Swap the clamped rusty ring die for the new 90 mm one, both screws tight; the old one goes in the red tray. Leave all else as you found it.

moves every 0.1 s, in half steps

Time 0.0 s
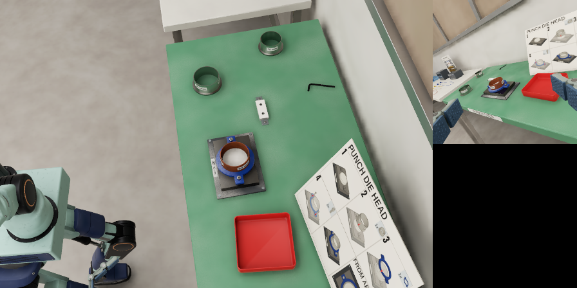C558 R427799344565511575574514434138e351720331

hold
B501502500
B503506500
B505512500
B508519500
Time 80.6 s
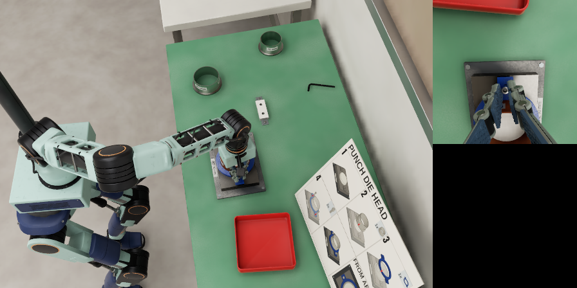C558 R489844437500600500413500451012e422742389

R498500500500390500500
R498502500500408500500
R496500499500434500500
R496498499500464500500
R498496498
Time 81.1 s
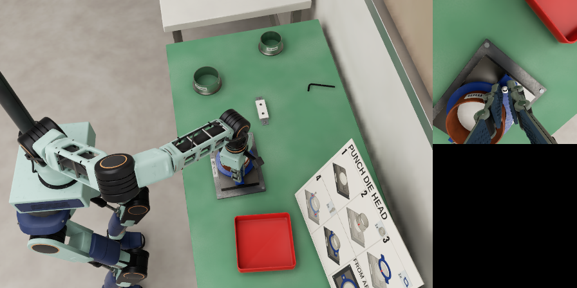C558 R489843438501600500458501409011e422747385

hold
hold
R498498498500502502510e502506498
R498502500500506502505e502506500
R498502500500526500500e501496504
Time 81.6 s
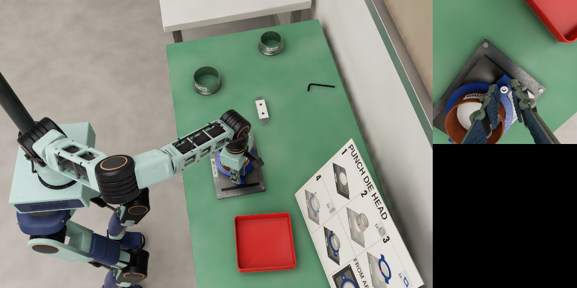C558 R489844437500600501454501411019e423748385

R498502502498550500500
R498500502498582502500
R502500502500606500500e499476518
R502500500500618500500
R498500500500618500500
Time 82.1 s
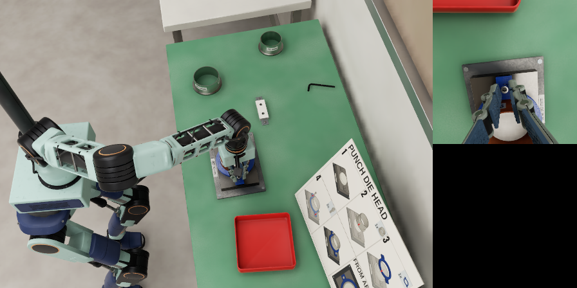C558 R489844438500600500405500468016e423742389

R500498502500618500500e499470525
R500500500500616502500
R500500498500618502500
R500500500500616500500e497472529
R500500502500616500500
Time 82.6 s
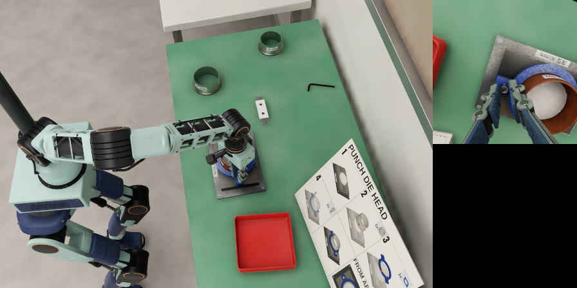C558 R489844438500600500439500579016e422733397

R500500500500616500500e498476531
R500498500500618500500
R500500500500616502500
R502500502500618502500e501480536
R500500500500618500500
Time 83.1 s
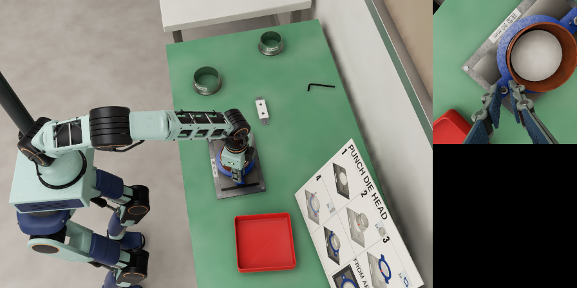C558 R489844438500600501545500589016e422727407

R498500498500616500500
R500500500498616502500e500484535
R502500502500616502500
R500500500500616500500
R498500500498616500500e497488537
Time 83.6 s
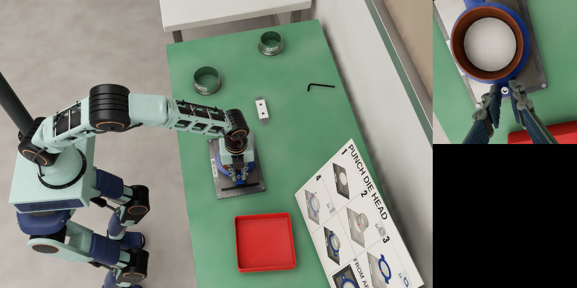C558 R489844438500600501600500499016e421722417

R500500500498618500500
R502500500500616500500
R500500502500612500500
R500500500500592500500
R500500500500566500500
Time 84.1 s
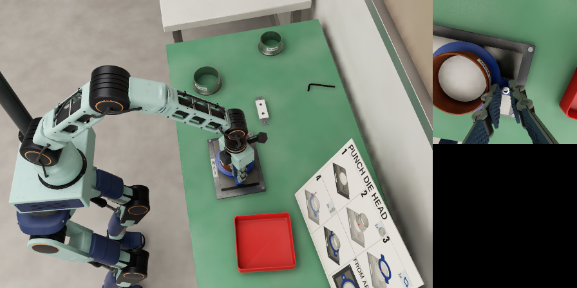C558 R489844438500600500559500419016e421720428

R500500500500534500500
R500500500500510500500
hold
hold
R500500500500500500491
hold
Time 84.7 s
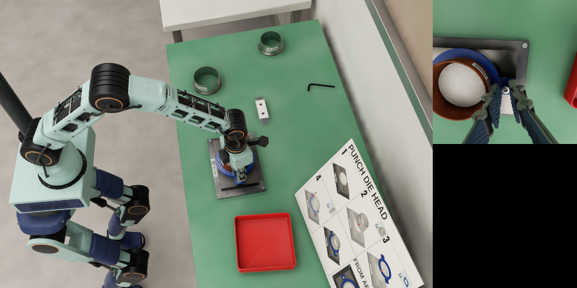C558 R489844438500600501545500411016e421719429

hold
hold
hold
hold
R498500502500496500500
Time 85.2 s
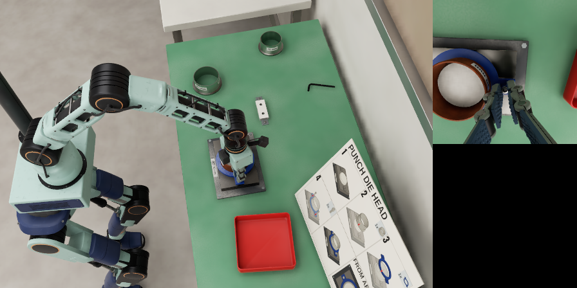C558 R489844437500600501545500411011e421719429

R498498500498474500500
R498496498498448500500
R498496498500418500500
R498496498500394502500
R500498498500384502500e502510459
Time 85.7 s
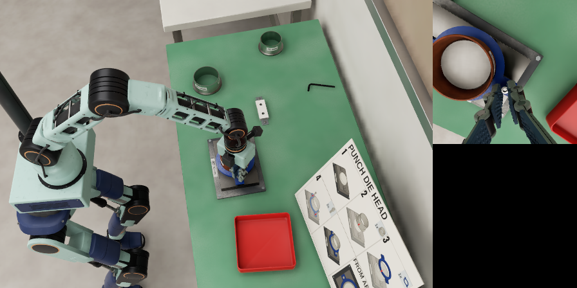C558 R489843438500600500587500451010e421720425

R502500498500382500500
R500500498500384500500
R500500498500382500500e500512457
R500500500500382500500
R500500500502384500500
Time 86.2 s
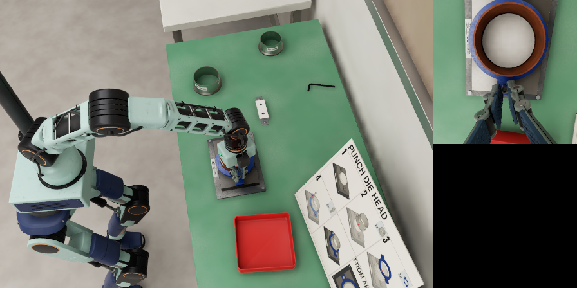C558 R489843437500600499582500557010e421723414

R500500500500382500500e502520459
R500500498500384500500
R500500498500386502500
R500500500500382500500e503524463
R500500500500382500500
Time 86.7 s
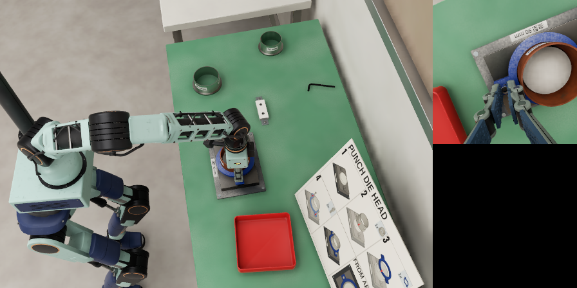C558 R489843437500600500484500599010e421729403

R500500500500382500500
R500500500500382500500e504530465
R500502500500384500500
R500500500500386500500
R500500500500382500500e502530469
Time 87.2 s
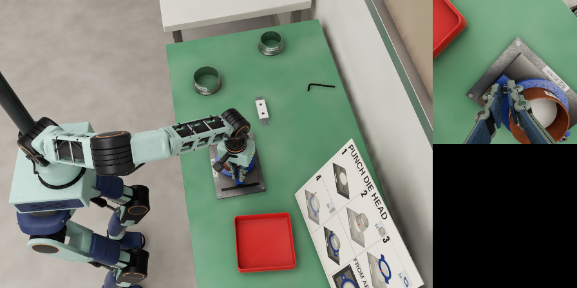C558 R489843437500600500404500529010e422736394

R500500498500382500500
R500500498500384500500
R500500500500384500500e501532475
R500500500500386500500
R500502500500406500500
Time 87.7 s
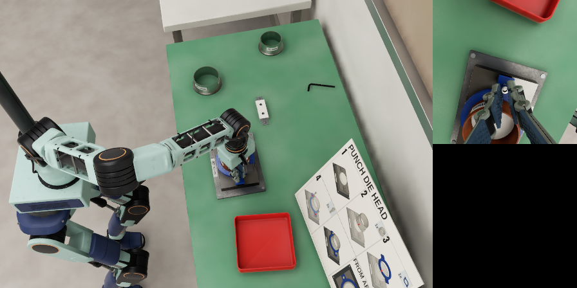C558 R489843437500600500432500427010e422744387

R500500500500436500500e502520487
R500500500500464500500
hold
hold
R498498500
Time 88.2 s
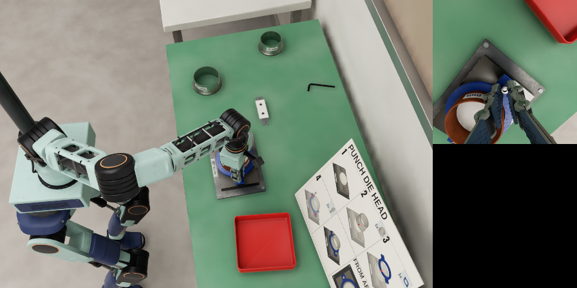C558 R489843437500600500458500409010e423747386

R498496500
R500496500
hold
hold
hold
R500502500
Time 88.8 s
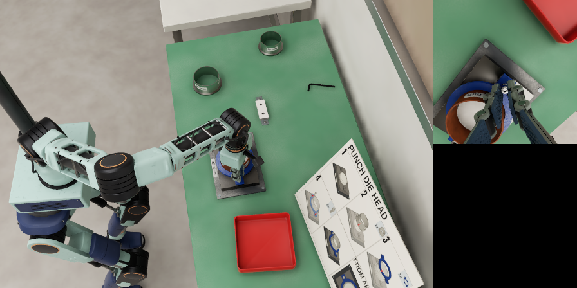C558 R489843437500600500457500410010e423746386

R500504500500500500510
hold
R500502500
hold
hold
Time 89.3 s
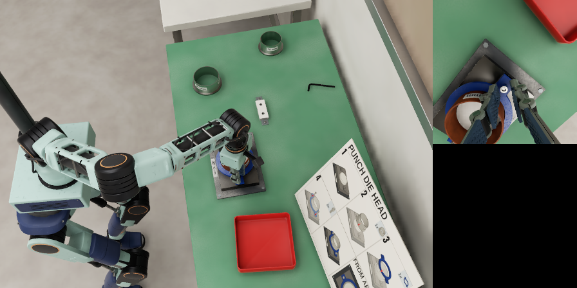C558 R489843437500600500457500410021e423747386

hold
R500480500
R498462500
R498454502500508500500
R499458506500520502500
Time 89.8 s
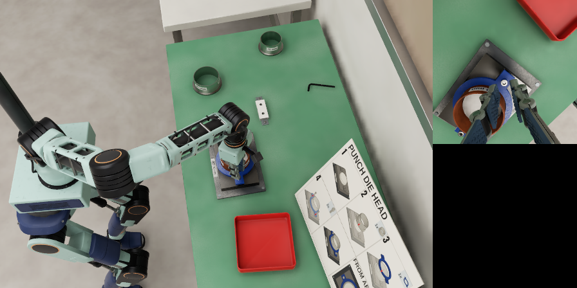C558 R489835438500600500453500412021e421743386

R498470513500548502500
R498482523500576500500e498472523
R497490529500590500500e503474528
R495496529500596500500e502472532
R495500529498602500500e503472536
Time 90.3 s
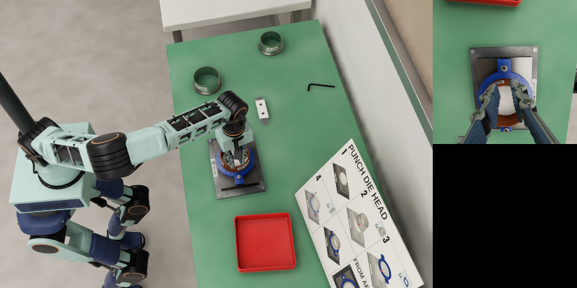C558 R488832444500600500405500470021e421735393

R495500527498600500500
R495500527500598500500
R495500529502600500500
R495500529500600500500e501478538
R497498529500598500500
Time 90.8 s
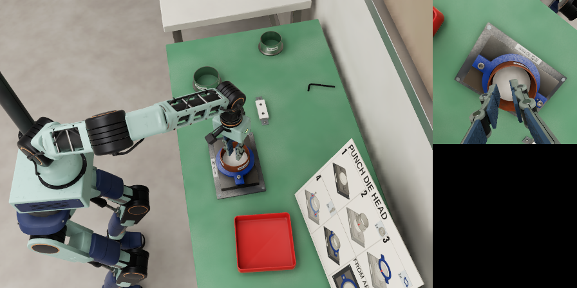C558 R486832452500600499420500560021e421728404

R497498529500600500500
R495500529500600502500
R495500529500600500500e500482541
R495500527500598500500e497484537
R495500527500598500500e498484541
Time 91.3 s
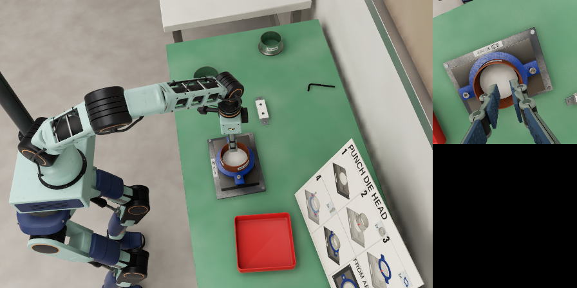C558 R485832460499600500504500600021e420722416

R495500529500598500500e498484543
R495500529500596500500e496486543
R495500529500598500500e496488543
R497498529500598500500e496488542
R495498527500600500500e494488542
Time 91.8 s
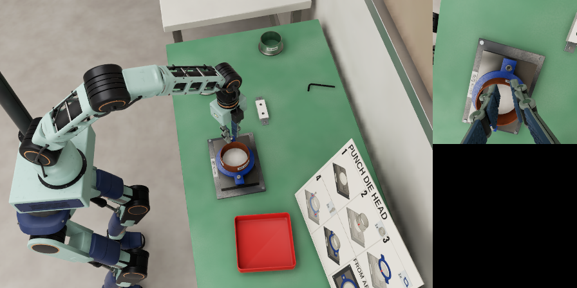C558 R484832468499600500583501556021e419718428

R495502527498600500500e494492542
R497504527498598500500
R496510523500600500500
R497518517500598500500
R498526511500596500500
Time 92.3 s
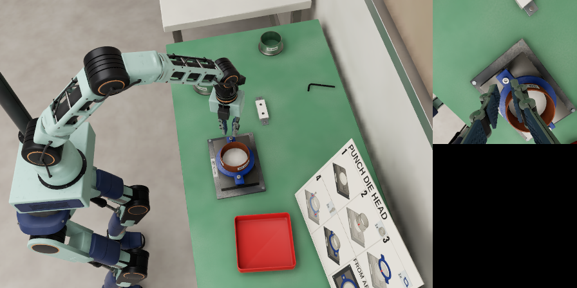C558 R483835474499600500594501465021e418717440

R501532504498586498500e507506525
R500528500498568500500e508508519
R500520500500546500500e502504520
R500510502500524500500e497500517
R500502500
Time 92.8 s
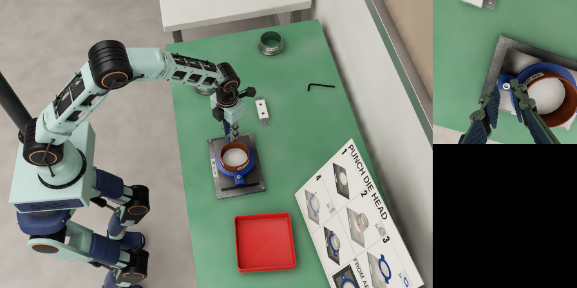C558 R483840474499600500568501427021e419718446

hold
hold
R500508498
R501516496
R501520496e503506514
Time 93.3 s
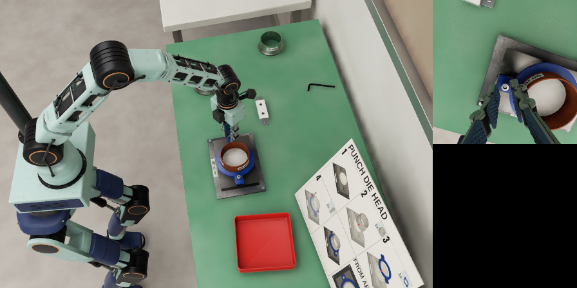C558 R483843474499600500568501427021e420719446

R500516498e499504518
R500508498498500498500e500502510
R500502498e500500502
R500500500500500500500
R500500500500500500486
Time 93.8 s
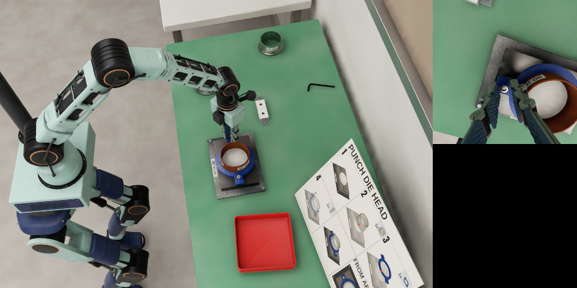C558 R483844473499600499568500427020e420720448

R500500500500500500500
hold
hold
hold
hold
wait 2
